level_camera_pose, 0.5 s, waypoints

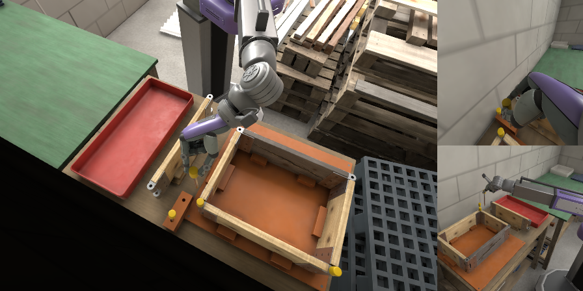R -40 461 182, -11 75 -65, -98 1 18, 1, tips 15 32 122, 16 63 122, 7 33 70, -8 29 64, -17 30 57. Base. Camera 745, 3 88 47, 100 -3 0
R490615296489575435402501518001t500500500i500500500m500500500r500500500l500500500 B500500500

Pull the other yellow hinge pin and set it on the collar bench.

R478635294484575436403500524000t501510497i501490498r500500498l501500501
